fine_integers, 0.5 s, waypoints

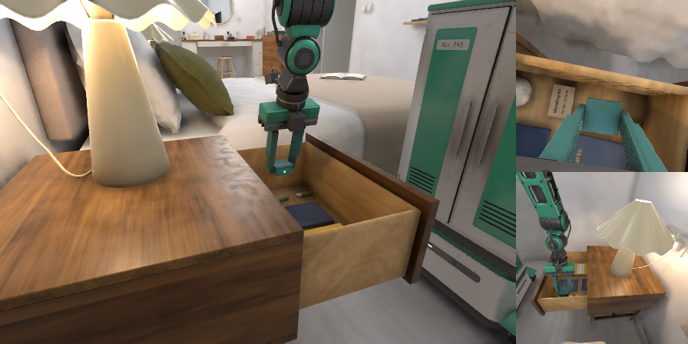R 747 -185 411, 0 -26 -97, -100 -5 1, 49. Camera 1023 436 693, -30 -86 -41, -94 33 -1
74674,-18452,41106,21338,-20302,2670,4943

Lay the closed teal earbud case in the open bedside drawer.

74569,-19712,38980,20778,-20799,2717,4348
